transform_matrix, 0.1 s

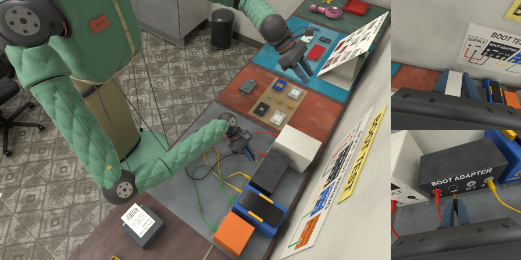R 763 66 55, 72 -6 -69, -9 -100 0, 10. L 825 238 439, 80 -6 -59, -8 -100 0, 32. Base. Camera 827 -511 1058, -30 47 -83, 85 52 -1
right matrix: 0.691 -0.088 0.718 0.763 -0.062 -0.996 -0.062 0.066 0.720 -0.001 -0.694 0.055; gripper: 0.010
left matrix: 0.589 -0.082 0.804 0.825 -0.049 -0.997 -0.065 0.238 0.807 -0.001 -0.591 0.439; gripper: 0.032
base: 0.000 0.000 0.000

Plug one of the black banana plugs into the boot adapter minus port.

right matrix: 0.691 -0.087 0.718 0.765 -0.062 -0.996 -0.062 0.066 0.720 -0.001 -0.694 0.055; gripper: 0.000
